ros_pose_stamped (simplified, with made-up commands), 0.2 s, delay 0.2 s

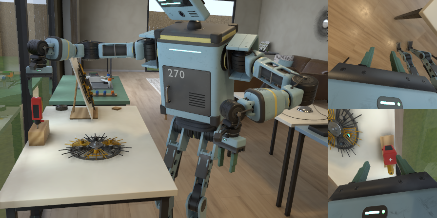R 513 -543 255, 0 2 -100, 76 -64 -1, 75. L 418 363 112, 0 1 -100, -36 -93 -1, 45. Base. Camera 1413 693 598, -82 -50 -27, -53 84 5
right_pose: {position: {x: 0.5134, y: -0.5431, z: 0.2547}, orientation: {x: -0.907, y: -0.422, z: -0.005, w: 0.009}}
right_gripper: {position: 0.0749}
left_pose: {position: {x: 0.4184, y: 0.3630, z: 0.1120}, orientation: {x: -0.983, y: 0.182, z: 0.001, w: 0.003}}
left_gripper: {position: 0.0453}
base: {forward: 0.0000, left: 0.0000, turn_left: 0.000}

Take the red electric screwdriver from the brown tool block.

right_pose: {position: {x: 0.5223, y: -0.5652, z: 0.2637}, orientation: {x: -0.923, y: -0.384, z: -0.008, w: 0.002}}
left_pose: {position: {x: 0.4184, y: 0.3631, z: 0.1119}, orientation: {x: -0.983, y: 0.182, z: 0.001, w: 0.003}}
base: {forward: 0.0000, left: -0.0001, turn_left: 0.000}
